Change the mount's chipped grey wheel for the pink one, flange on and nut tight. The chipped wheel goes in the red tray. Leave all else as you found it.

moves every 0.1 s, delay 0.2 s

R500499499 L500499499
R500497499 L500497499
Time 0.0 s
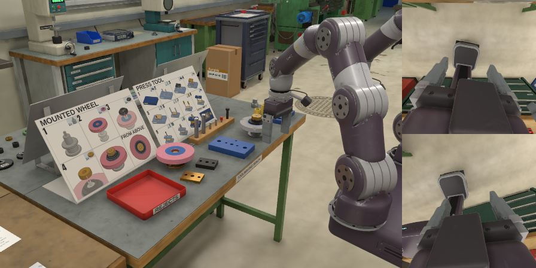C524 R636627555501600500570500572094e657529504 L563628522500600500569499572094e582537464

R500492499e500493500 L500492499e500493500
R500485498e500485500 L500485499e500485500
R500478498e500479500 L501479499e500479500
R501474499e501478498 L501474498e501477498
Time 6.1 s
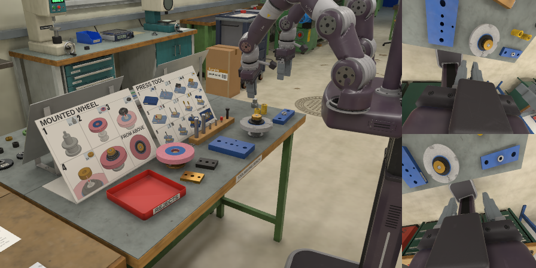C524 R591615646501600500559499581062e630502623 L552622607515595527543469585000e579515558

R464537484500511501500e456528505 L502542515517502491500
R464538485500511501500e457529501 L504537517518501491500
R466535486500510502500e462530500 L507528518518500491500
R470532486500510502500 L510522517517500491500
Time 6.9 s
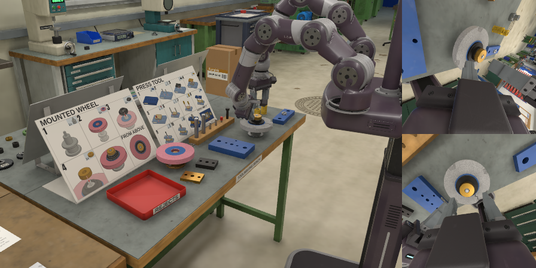C524 R565643636501600500580499561062e598524625 L554650620536569563534428561000e560548564

hold
hold
hold
hold
R502499499 L502499500
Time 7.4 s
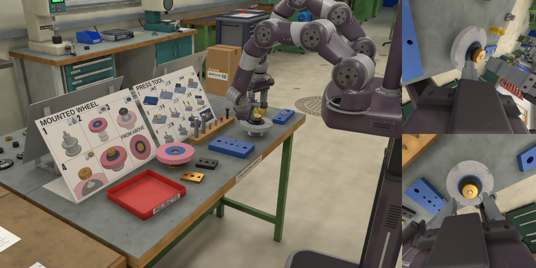C524 R563644635500600500580500560062e596526625 L555651621536567565533425558000e559551564

hold
hold
L501499499
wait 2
R501503500 L501503500499501500500
R501507501 L501507502
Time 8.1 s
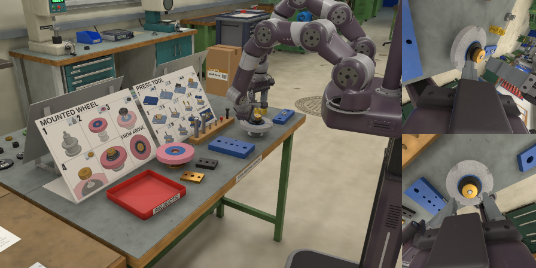C524 R564644635500600500580500560062e596526625 L555651621536567565533425558000e560551564

R501514501 L500513503500501500500
R501519502 L499516504
R501521501 L500516502
R501519500 L501512500500500500500
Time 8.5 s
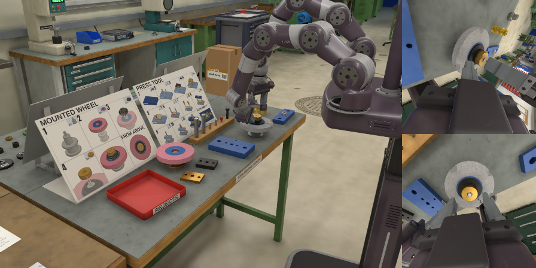C524 R564649636500600500580500560062e595528625 L555655622537567564533426558000e559554565

R502514499 L501508499
R501507499 L501504499
R501503499 L501502499
hold
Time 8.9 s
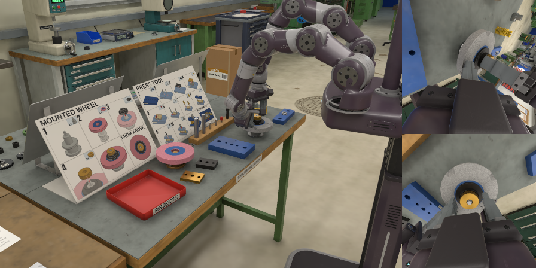C524 R564656636500600500580500560062e591535627 L555659623537567564533425558000e558559566

hold
R501499500500500500460
R501499500500500500460
R501499500500500500460
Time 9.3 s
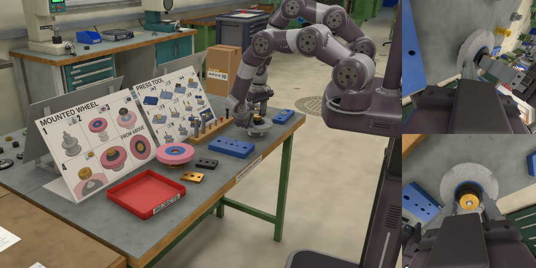C524 R564657636500600500580500560060e591535627 L555659623537567565533425558000e558559566

R501499500500500500490
R501499500500500500490
R501499500500500501490
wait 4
R500499500500487500500
R500499500500475500500
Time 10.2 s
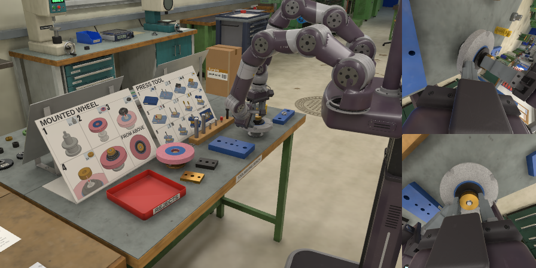C524 R564657636500600500580500560043e591535627 L555659623537566565533425557000e558559566

R501499500500468500500
R501499500500465500500
R501499500500456500500
R501499500500446500500
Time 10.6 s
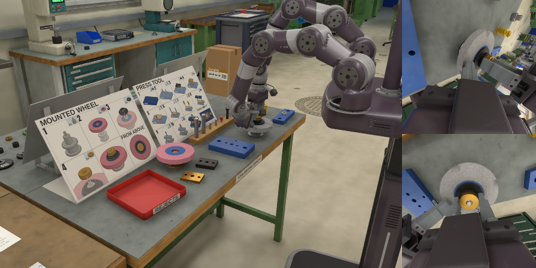C524 R564657636500600500556500583043e591535627 L555659623537566565533425557000e558559566

R501499500500441500500
R501499500500440500500
R501499500500439500500
R501499500500440501500
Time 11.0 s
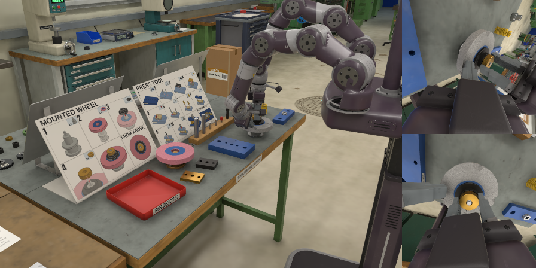C524 R564657636500600500482500598043e591535627 L555659623537566565533425557000e558559566

R501499500500439501500
R501499500501440500500
R501499500501440500500
R500499500501440501500
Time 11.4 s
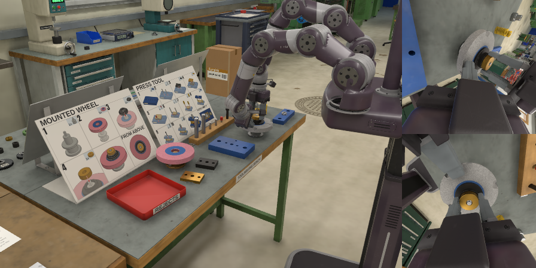C524 R564657636500600499413500549043e591536627 L555659623537566565533425557000e558559566

R500499500501440501500
R500499500501439501500
R500499500501440501500
R500499500500444501500
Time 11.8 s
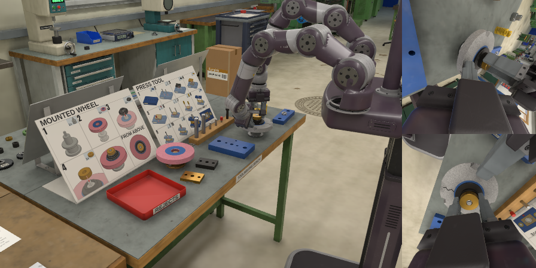C524 R564657636501600500406500465043e591536627 L555659623537566565533425557000e558559566

R500499500500464501500
R500499500500486501500
hold
hold
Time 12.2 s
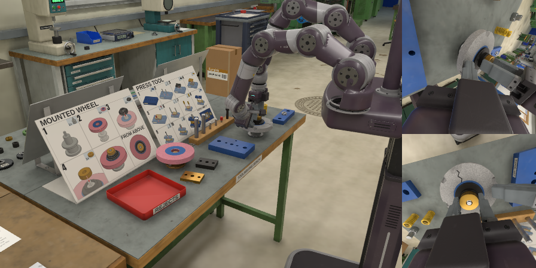C524 R564657636501600500445500417043e591536627 L555659623537566565533425557000e558559566

R500499500500500501510
R500499500500500501507
hold
hold
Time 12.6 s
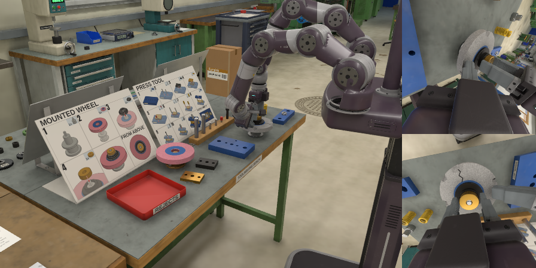C524 R564656636500600500447500415053e591536627 L555659623537566565533425557000e558559566

R501499499500504500500
R501499499500524500500 L500498498
R501500500500546500500 L499493496
R501500500499558500500 L497483493499500501500
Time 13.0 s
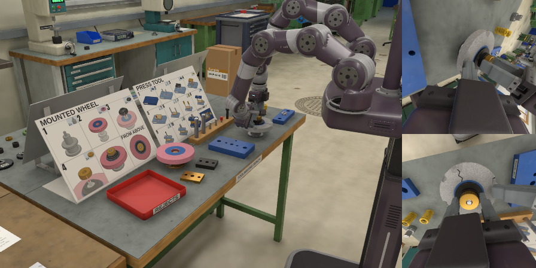C524 R564656636500600500442500419050e591535627 L555659623537567565533425558000e558559566

R501499499499561500500 L495477489497500502500
R501498499500561500500 L492478484493500504500
R501499499500561500500 L490483480489500506540
R501500499500560500500 L487489476484501509540
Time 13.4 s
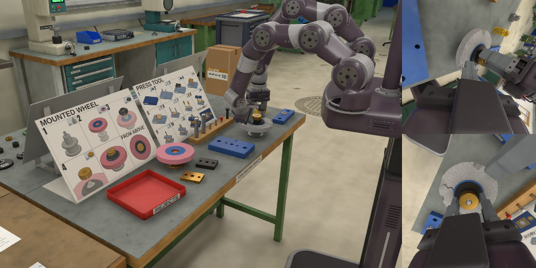C524 R564656636500600500400500499050e592535627 L552652618535571561535429561000e559550563

R501500499499560500500 L485493474481501511540
R501499499499560500500 L484494473480500512531
R501499500500561499500 L484494472480500513500
R501499500500561499500 L484493472479501513500
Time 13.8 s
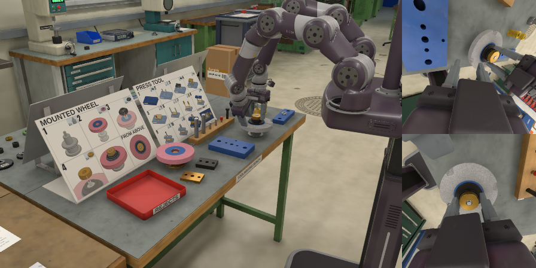C524 R564657636499600500435500576050e592535627 L546649608524588542543452576062e562539561

R501499499500561500500 L483493472479501512500
R501499499499561500500 L483493473480500512500
R501499499499561500500 L485494475482500512500
R500499500500560500500e496499502 L489495482486500509500e506497504
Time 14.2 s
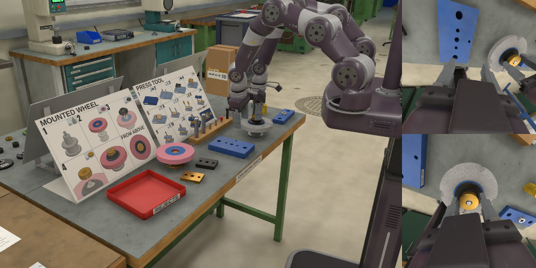C524 R564656636500600500507500600050e592535626 L540646598511598518549479585062e565533562

R500499500500561500500e497499501 L493496488490500506500e503498505
R501500499500561500500 L497497494
R501500499500562500500
R501500499500560500500 L500499499499500501500
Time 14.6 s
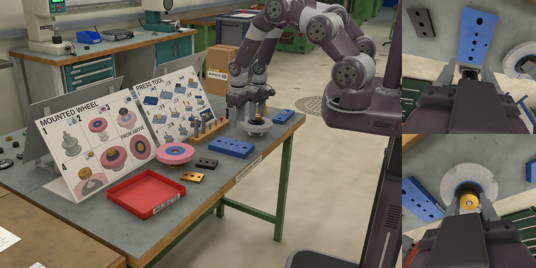C524 R564656636500600500587500549050e591535627 L536645591501600501550499587062e567531564

R501499500500561501500
R501499500500560501500 L501499499
R501499499499560500500
R500499499499561500500
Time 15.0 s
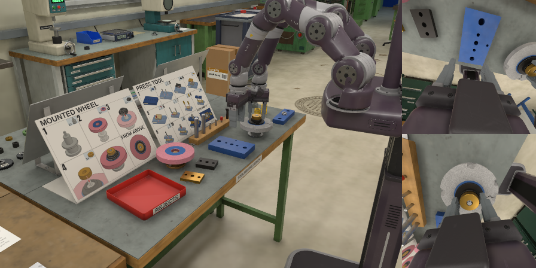C524 R564657636500600500593500464050e591535627 L536645591500600500550500587062e567531564

R501499499500561500500
R501499499500560500500
R501499499500557500460
R501499500500536500460
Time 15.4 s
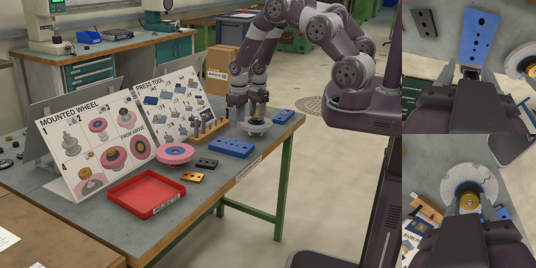C524 R564657636500600500532500405050e591535627 L536645591500600500550500587062e567531564

R501499500500514500460
R501499500500502500490
R501499500500496500490
R501499500500475500490
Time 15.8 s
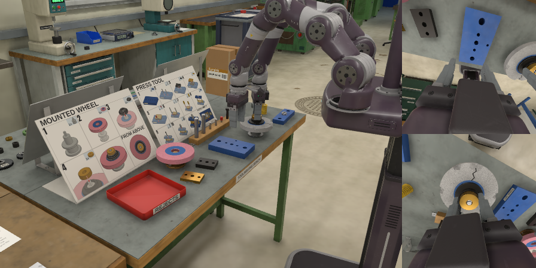C524 R564657636500600500500500400043e591535627 L536645590500600500550500587062e567531564

R501499500500453500500
R501499500501441500500
R501499500501439501500
R501499500500439501500
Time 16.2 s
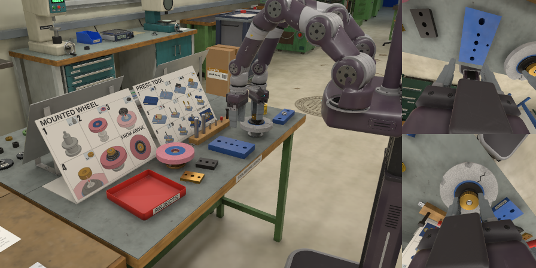C524 R564657636500600500553500415043e591535627 L536645590500600500550500587062e567531564

R501499500501439501500
R501499500501439501500
R500499500501439501500
R500499500501440501500
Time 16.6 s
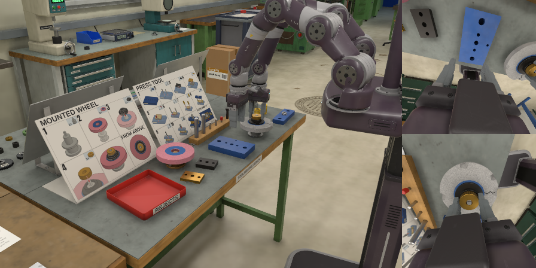C524 R564656636500600500597500476043e591535627 L536645590500600500550500587062e567531564

R500499500501440501500
R500499500501439501500
R500499500500439501500
R500499500500439501500
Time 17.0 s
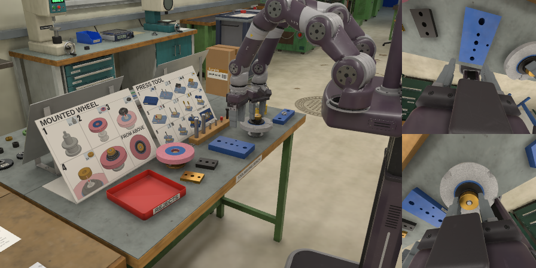C524 R564656636500600500574500568043e592535627 L536645591500600500550500587062e567531564

R500499500500440501500
R500499500500439501500
R500499500500439501500
R500499500500439501500
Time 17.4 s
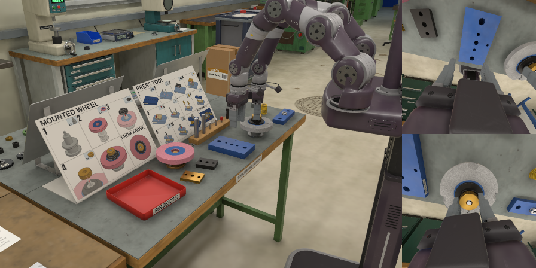C524 R564656636500600500495500600043e592536627 L536645590500600500550500587062e567531564

R500499500500439501500
R500499500501439501500
R500499500501439501500
R500499500501439501500
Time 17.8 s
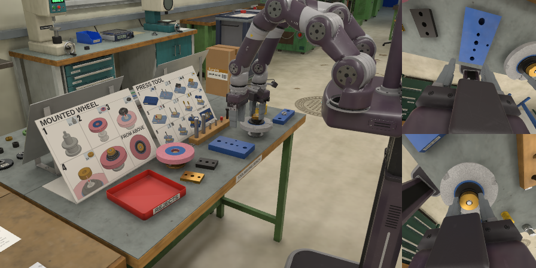C524 R564656636500600499426500568043e592536627 L536645591500600500550500587062e567531564

R500499500501439501500
R500499500501440501500
R500499500501439501500
R500499500500438501500
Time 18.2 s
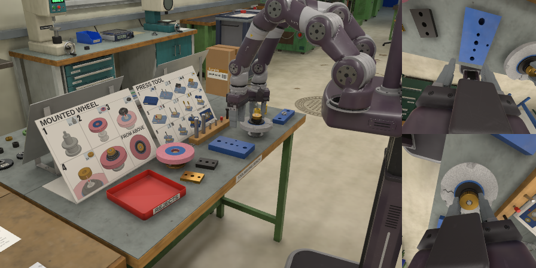C524 R564656636501600500401501487043e592536627 L536645591500600500550500587062e567531564

R500499500500443501500
R500499500500464501500
R500499500500486501500
hold
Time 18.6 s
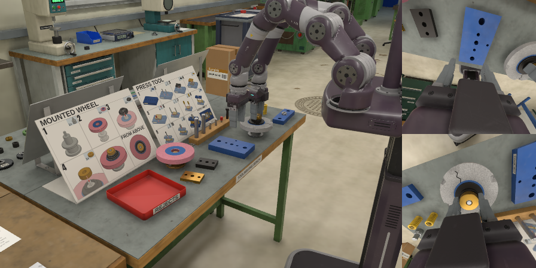C524 R564656636501600500445500417043e592536626 L536645590500600500550500587062e567531564

hold
R500499500500501501510
R500499500500501501507
hold
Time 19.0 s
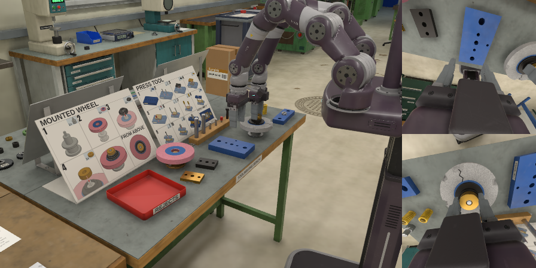C524 R564656636501600500447500415044e592536626 L536645590500600500550500587062e567531564

hold
R502499499500504500500
R502499499500524500500
R501500499500547500500
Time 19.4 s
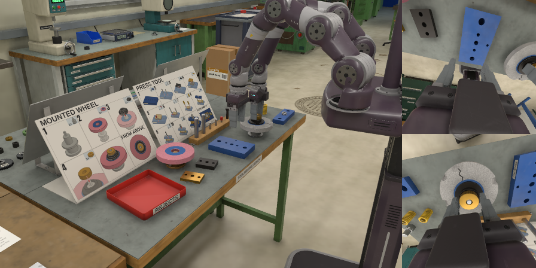C524 R564656636500600500446500416050e592536626 L536645591500600500550500587062e567531564

R501500499500559500500
R501499499500561500500
R501499499500561500500
R501499499500561500500
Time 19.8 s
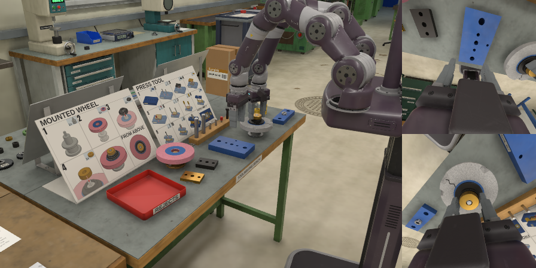C524 R564656636500600500403500477050e592536626 L536645591500600500550500587062e567531564

R501499500499561500500
R500499500499560500500
R500499500500561500500
R501499499500561500500
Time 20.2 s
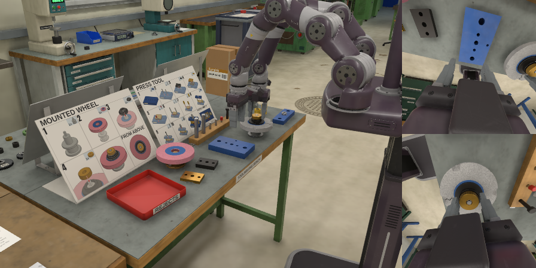C524 R564656636500600500414500551050e592536626 L536645591500600500550500587062e567531564

R501499499500561500500
R501499499499561500500
R501499499499561500500
R501499500499560500500
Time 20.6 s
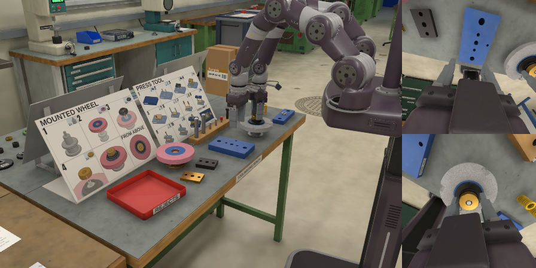C524 R564656636500600500485500599050e593535626 L536645591500600500550500587062e567531564

R501499500500560500500
R501499499500561500500
R501499499499560500500
R500499499499561500500
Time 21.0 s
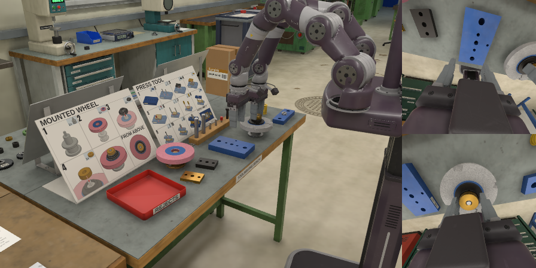C524 R564656636500600500566500575050e593535626 L536645591500600500550500587062e567531564

R500499500500561500500
R501500499500560500500
R501500499499561500500
R501499499499561500500
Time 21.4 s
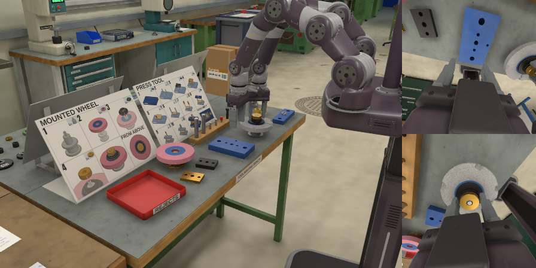C524 R564656636500600500600500496050e592536626 L536645591500600500550500587062e567531564

R501499500500561500500
R501499499500561500500
R501499499500560500500
R501499499500556500460
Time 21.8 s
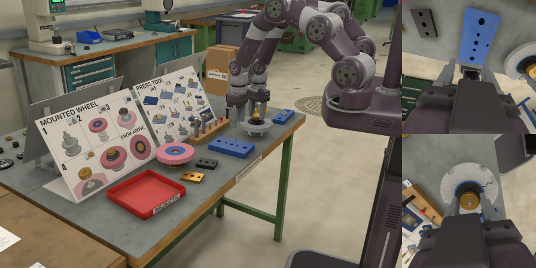C524 R564656636500600500551500414050e592536626 L536645591500600500550500587062e567531564

R501499500500537500460
R500499500500514500490
R500499500500502500490
R500499500500495500490
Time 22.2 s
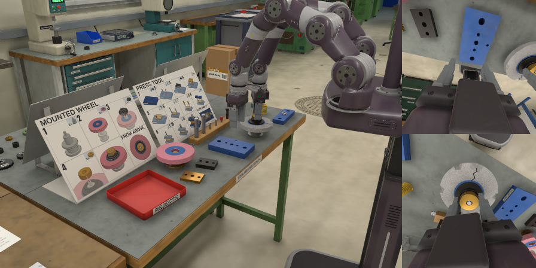C524 R564656636500600500500500400043e593536626 L536645590500600500550500587062e567531564

R500499500500475500500
R500499500500453500500
R500499500500442500500
R500499500501438501500
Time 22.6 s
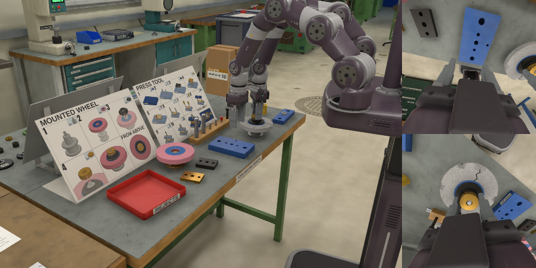C524 R564656636500600500532500405043e592536626 L536645591500600500550500587062e567531564

R500499500501438501500
R500499500501438501500
R500499500501439501500
R500499500501438501500
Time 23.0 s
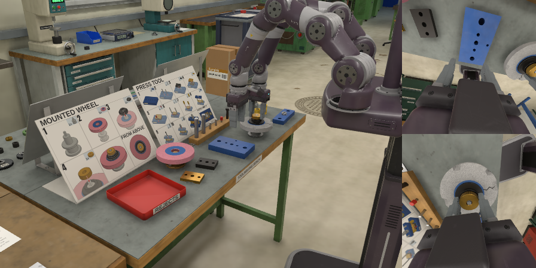C524 R564656636500600500589500454043e593536626 L536645591500600500550500587062e567531564

R500499500501440501500
R500499500501439501500
R500499500500439501500
R501499500500439501500
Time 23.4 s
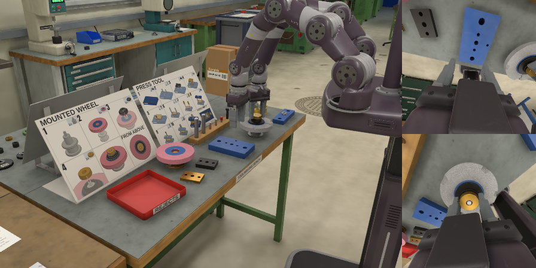C524 R564656636500600500592500540043e593536626 L536645590500600500550500587062e567531564

R501499500500439501500
R501499500500439501500
R501499500500439501500
R501499500500440501500
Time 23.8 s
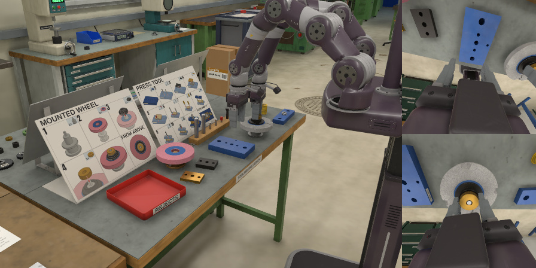C524 R564656636500600500516500599043e593536626 L536645590500600500550500587062e567531564

R501499500500440500500
R501499500501439500500
R501499500501439500500
R501499500501440500500
